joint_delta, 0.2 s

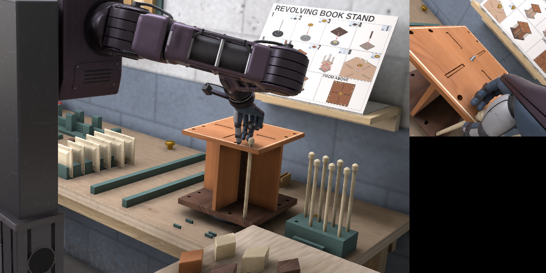R joints 76 55 -97 124 39 -60 65, 462 -129 270, 0 0 -100, 95 31 0, 26, tips 13 20 105, 20 58 105, 6 59 105, -8 34 55, -18 33 50. Torso joints 786. Base. Camera -661 -1161 696, 67 70 -27, 73 -68 6

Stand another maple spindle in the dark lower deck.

R499503500500500503498501t500500500i500500500m500501500r500500500l500500500 B500500500
